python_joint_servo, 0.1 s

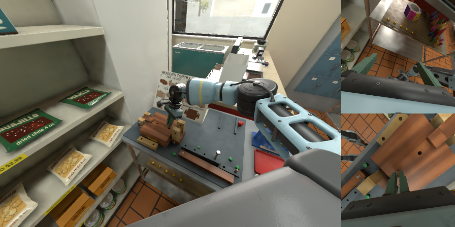R joints 104 24 -109 64 -67 67 -71, 578 -149 933, -7 24 -97, 97 25 0, 8. L joints 13 74 -76 129 -45 -23 -88, 188 209 778, 47 -57 -67, -63 -75 20, 110. Torso joints 489. Base. Head -17 41. Camera 131 -24 1421, 72 -21 -66, -28 -96 0
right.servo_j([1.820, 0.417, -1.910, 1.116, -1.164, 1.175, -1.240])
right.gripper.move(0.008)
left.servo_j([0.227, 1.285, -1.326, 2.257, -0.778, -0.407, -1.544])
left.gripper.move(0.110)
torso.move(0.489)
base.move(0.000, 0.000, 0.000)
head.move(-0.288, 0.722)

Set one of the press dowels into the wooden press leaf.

right.servo_j([1.810, 0.416, -1.911, 1.114, -1.167, 1.166, -1.241])
right.gripper.move(0.000)
